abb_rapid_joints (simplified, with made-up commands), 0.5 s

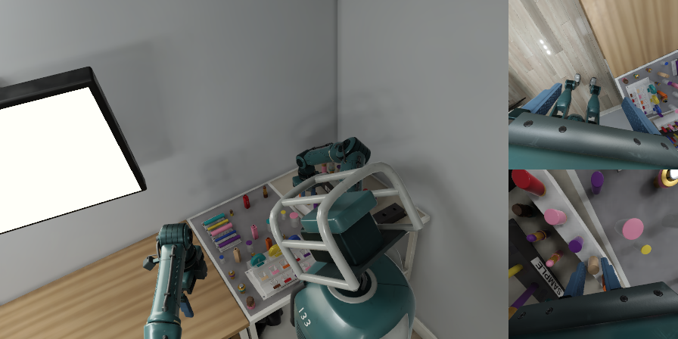R joints 50 100 -93 66 117 -55 -157, 199 -719 84, 0 0 -100, 91 42 0, 29. L joints 109 7 -85 85 108 -99 80, 415 -38 385, 0 0 -100, 0 -100 0, 110. Torso joints 463. Base. Camera 40 520 1253, 23 -75 -62, -97 -19 -13
T_ROB_R: MoveAbsJ [49.6,99.6,-92.8,66.4,117.0,-55.0,-156.7], v10, fine, tool0;
T_ROB_R: g_MoveTo 29.0;
T_ROB_L: MoveAbsJ [108.9,7.3,-84.7,84.6,108.1,-99.1,79.6], v10, fine, tool0;
T_ROB_L: g_MoveTo 110.0;
Set_torso [462.6];
Set_base [0.0,0.0,0.0];

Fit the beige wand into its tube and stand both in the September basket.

T_ROB_R: MoveAbsJ [49.5,99.1,-93.4,65.9,117.6,-54.4,-157.1], v10, fine, tool0;
T_ROB_R: g_MoveTo 18.6;
Set_base [0.1,-0.2,0.0];
